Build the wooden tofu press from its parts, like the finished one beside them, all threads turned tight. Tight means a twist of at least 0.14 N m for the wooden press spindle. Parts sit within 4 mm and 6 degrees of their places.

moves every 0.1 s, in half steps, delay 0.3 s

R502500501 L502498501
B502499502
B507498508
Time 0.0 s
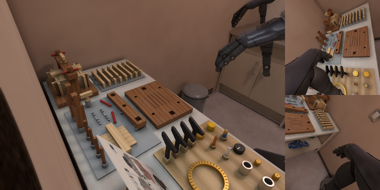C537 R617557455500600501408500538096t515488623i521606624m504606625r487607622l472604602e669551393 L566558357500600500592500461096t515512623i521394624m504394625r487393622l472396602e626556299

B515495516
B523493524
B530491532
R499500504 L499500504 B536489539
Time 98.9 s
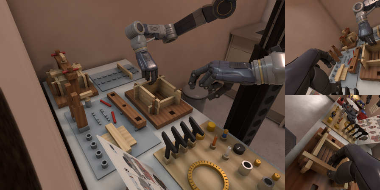C537 R508613429500600502551501414007t514535624i524557625m506558625r489543556l478542551e537581507 L541577357460590517584544468046t515484624i524422625m506422625r490460566l478461560e651580327

R499466506498512500500t500497500i500504500m500504500 L409562504499464488500e402502500
R493462515498522500500t501493500i500507500m500507500r500500503l501498503 L409562506501464488500
R488468527498530500500r500499504l500499503 L409562506501466486500
R478480542498534502500r501498507l500499504e519502540 L407562504499466486500
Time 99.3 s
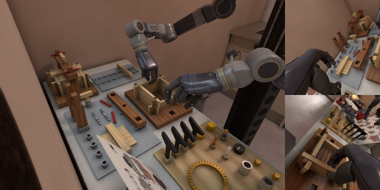C537 R507609429500600501547501412014t514532625i523561625m506562625r489543556l478542551e536581508 L521590357467594507594534494046t515484624i524422625m506422625r490460566l478461560e631579323

R471490554498536502500r500500504 L407562504499464488500
R467500559496536502500r500500504 L409562504501464488500
R467504559496534500500r500500502l501498503 L409564504501464486500e395486551
R467510557498534500500r500500502 L409564502499466486500e395478559
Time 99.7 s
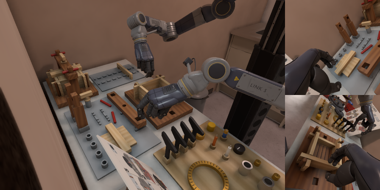C537 R502605438499600499524500403026t515526625i524567625m506567625r490541562l478541555e540582516 L501604358476597501595524519046t515484624i524422625m506422625r490460566l478461560e608580330

R467512555498536502500r500500502l501499503 L414560501499466488500e399476572
R469514558498536502500 L432550500501464488500
R469514558498534502500r500499501 L454538500501466488500
R469516556498534502500 L480520500501480492500
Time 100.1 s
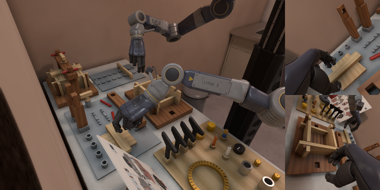C537 R495606449499600497501497400026t515526625i524567625m506567625r490541565l479539558e546585522 L483617358485599497590514540046t515484624i524422625m506422625r490460566l478461560e591578339

R469516556498534502500e527512518
R471518554498534502500e527512516
R471520554498536502500e525514510
R469520554498536502500
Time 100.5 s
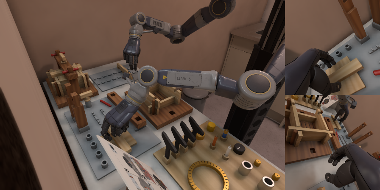C537 R488610462497600495474495404026t515526625i524567625m506567625r490540566l479539559e553589526 L474624359494600496582508557046t515484624i524422625m506422625r490460566l478461560e576573352

R467520553498534502500 L502500500
R469522552498534502500
R471522552498536502500
R474520548498536502500
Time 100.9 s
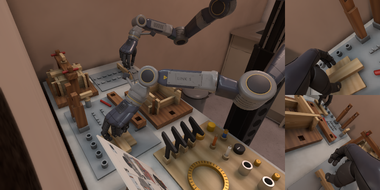C537 R480615474495600494450493414026t515526625i524567625m506567625r490540566l479539559e559592529 L475623359493600496582508557046t515484624i524422625m506422625r490460566l478461560e576573352

R478518540498534502500
R483516529498534502500e516510497
R490512519498532502500
R497506508498520502500
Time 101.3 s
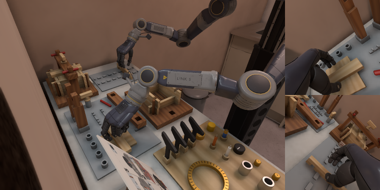C537 R473620486492600494426490433026t515526625i524567625m506567625r490540566l479539559e565596528 L475624359493600496582508557046t515484624i524422625m506422625r490460566l478461560e576573352

R502500500
hold
R502498500502500500500
hold
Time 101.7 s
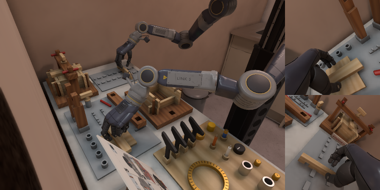C537 R471622488491599493417489446026t515526625i524567625m506567625r490540566l479539559e568598528 L475624359493600496582508557046t515484624i524422625m506422625r490460566l478461560e576573352

R502498498
hold
hold
R504498498
R504498496 L504496498
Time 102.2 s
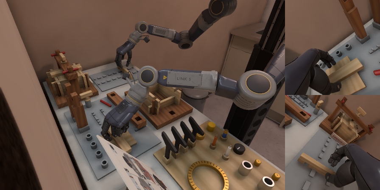C537 R471622489491599494417489446026t515526625i524567625m506567625r490540566l479539559e568598528 L475624359493600496582508557046t515484624i524422625m506422625r490460566l478461560e576573352

hold
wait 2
R500508500t500506500i500495500m500495500
R500518500
R502520500t500506500i500495500m500495500
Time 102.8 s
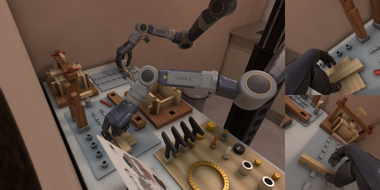C537 R471622488491599494417489446026t515526625i524567625m506567625r490540566l479539559e568598528 L475623359493600496582508557046t515484624i524422625m506422625r490460566l478461560e577573352

R502516500t500505500i500495500m500495500
R502508500t500505500i500495500m500495500
R502502498t500505500i500495500m500495500
R502500498t500502499i500499499m500499499
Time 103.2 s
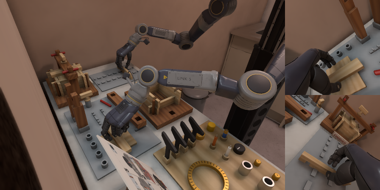C537 R471626488491599494417489446014t515533625i524561625m506562625r490540566l479539559e569599527 L475623359493600496582508557046t515484624i524422625m506422625r490460566l478461560e577573352

Rt501509497i499496499m500496498r500500499l500500499
Rt502517494i498493497m500493496r500500497l500500497
R502496500t502521492i498490496m499491495l501500497
R502478500r500500497l501501497
R504456498500498500500m499491496r500500497l501501497
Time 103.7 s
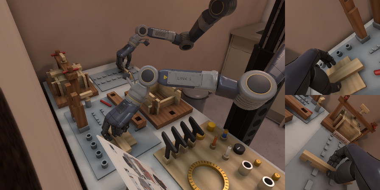C537 R471627488491599494417489446009t515535625i524559625m506559625r490540566l479539559e569599526 L475623359493600496582508557046t515484624i524422625m506422625r490460566l478461560e577573352

R509442489500488500500r500500497
R516438477502478500500r500500497l500500498
R528440456502470500500e473472516
R542446437502464500500r500501497l500501498e473476510
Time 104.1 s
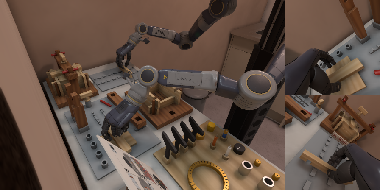C537 R471623488491599494417489445007t514536624i523558625m506558625r490540562l479540555e567598527 L475623359493600496582508557046t515484624i524422625m506422625r490460566l478461560e577573352

R549456426500462500500e474482500
R551462422500462500500
R551468420502462498500r500501499l500501499
R551472418502460498500
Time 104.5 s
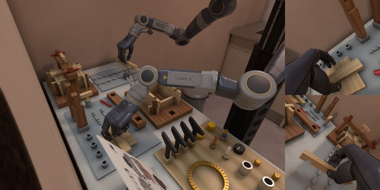C537 R478609478492599494434490426007t514536624i523558625m506558625r490541558l479540552e561592530 L475623359493600496582508557046t515484624i524422625m506422625r490460566l478461560e577573352

R551474418500460500500
R553476420500462500500r499501499e466484481
R553478418500462500500e462480479
R553480418500462500500e460480472
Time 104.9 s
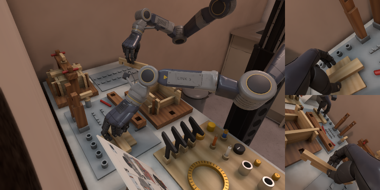C537 R487603462495600493455491411007t514536624i523558625m506558625r490542557l478541551e556590528 L475623359493600496582508557046t515484624i524422625m506422625r490460566l478461560e577573352

R553484418502462498500
R553486416502462498500
R553488416500464500500
R553490418500464500500
